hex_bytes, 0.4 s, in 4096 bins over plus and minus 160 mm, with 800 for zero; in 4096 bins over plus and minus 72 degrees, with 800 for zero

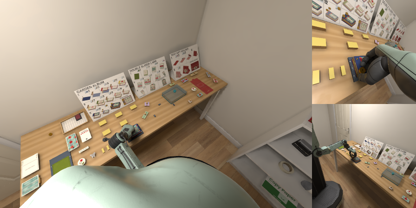R -213 869 370, 1 100 1, 18 -1 98, 28, tips 19 33 149, 31 80 150, 8 79 149, -13 49 80. Base. Head 33 52. Camera 928, 0 79 62, 100 0 0

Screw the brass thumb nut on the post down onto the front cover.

7FB8088067F1807536C25800800800800800800800800800800800800800800800800800
